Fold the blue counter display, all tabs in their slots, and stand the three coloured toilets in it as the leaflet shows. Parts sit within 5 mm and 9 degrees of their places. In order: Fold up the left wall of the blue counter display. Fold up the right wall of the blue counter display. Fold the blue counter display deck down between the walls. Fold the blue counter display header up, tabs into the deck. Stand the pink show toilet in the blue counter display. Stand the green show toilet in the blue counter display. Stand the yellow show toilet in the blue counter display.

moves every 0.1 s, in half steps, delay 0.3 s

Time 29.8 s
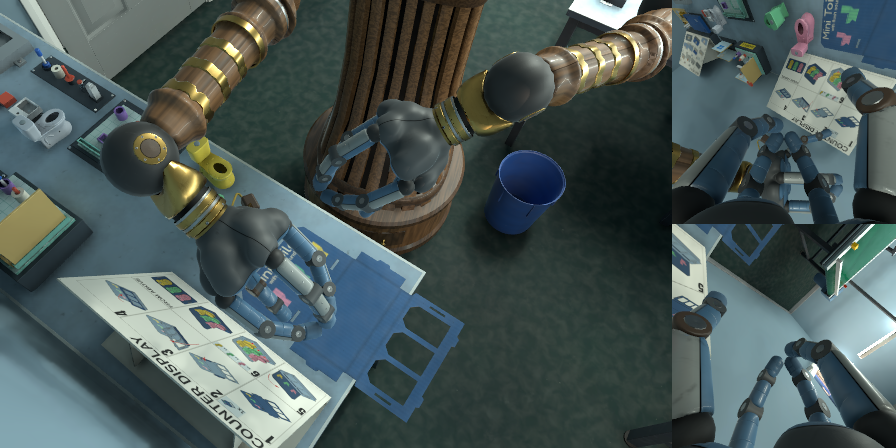C562 R498659304568558455548418468105t500390679i515500679m500515679r485500679e489615434 L502659353419557486556582510105t500610679i515500679m500485679r485500679e641639426

R499536504e488526493 L499538502e494536493
R499534504e488526493 L499536504e496536493
R499536504e488526493 L499536504e497536495
R499536504e488526493 L499538502e495536495
R499536504e488526493 L499536502e494536493
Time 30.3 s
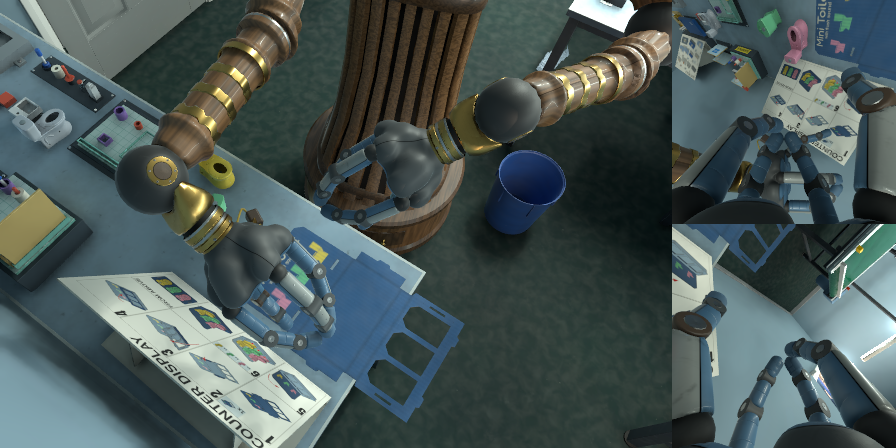C562 R498670304568558455548418468105t500390679i515500679m500515679r485500679e489625434 L502670353419557486556582510105t500610679i515500679m500485679r485500679e641649425

R499534504e490526492 L499534504e496536493
R499534504e490528492 L499536504e496536493
R499538504e488528495 L499540502e495538495
R497536505e490528494 L499534502e494536493
R499536504e490528494 L499536502e496536493
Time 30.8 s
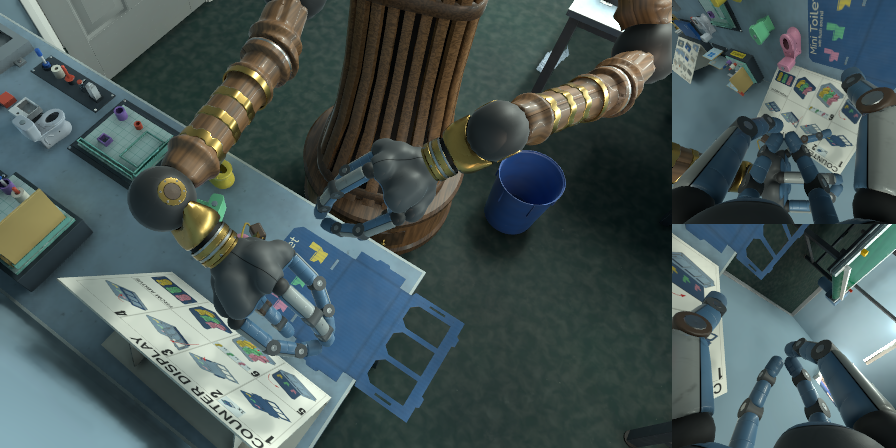C562 R498679304568557455548418468105t500390679i515500679m500515679r485500679e489636434 L502679353419557486556582510105t500610679i515500679m500485679r485500679e641660425

R499538504e488528495 L499540504e497538495
R499536504e488528495 L499538504e497538495
R499536504e490528494 L499536502e497536495
R499534504e490528494 L499534502e496536493
R499536504e490528494 L499538502e495538495
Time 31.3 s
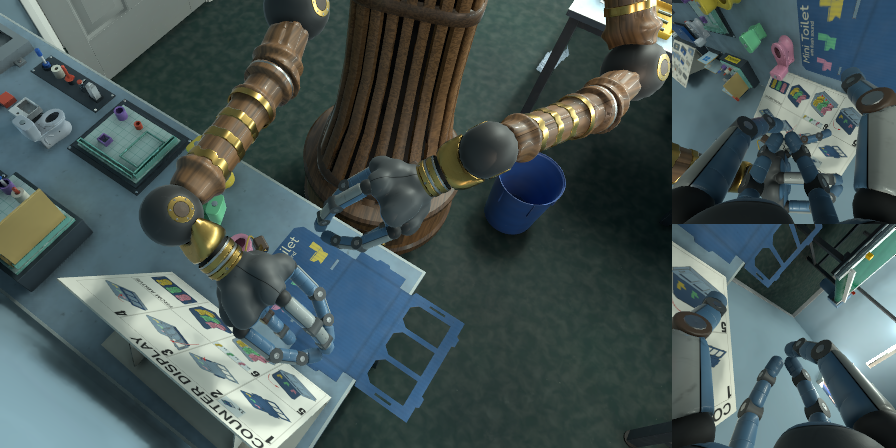C562 R498692304568558455548418468105t500390679i515500679m500515679r485500679e488647434 L502692353419557486556582510105t500610679i515500679m500485679r485500679e641671425

R499536504e490528494 L499538502e495538495
R499536504e490528494 L499538504e497536495
R499536504e490528494 L499536504e497536495
R499536504e490528494 L499536502e497536495
R499536504e490528494 L499536502e497536495
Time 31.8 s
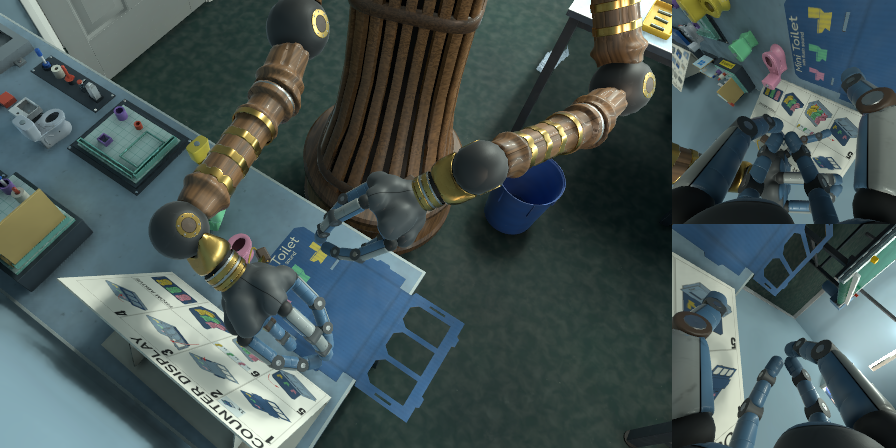C562 R498702304568558455548418468105t500390679i515500679m500515679r485500679e489657434 L502702353419557486556582510105t500610679i515500679m500485679r485500679e641682425

R499534504e490528494 L499536502e497536495
R499530504e490528494 L499532502e496534493
R499524504e492526494 L499524502e498530490
R499514504e492514494 L499514504e498520490
R501504504e490500494 Le497508495
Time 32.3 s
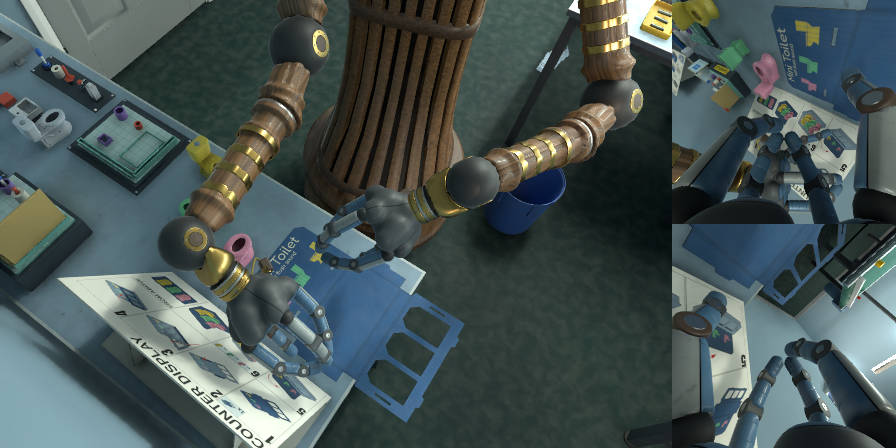C562 R498712304568557455548418468105t500390679i515500679m500515679r485500679e489668434 L502712353419557486556582510105t500610679i515500679m500485679r485500679e641692425

Re490492494 L500500502
hold
R499500504 L499500502
hold
hold
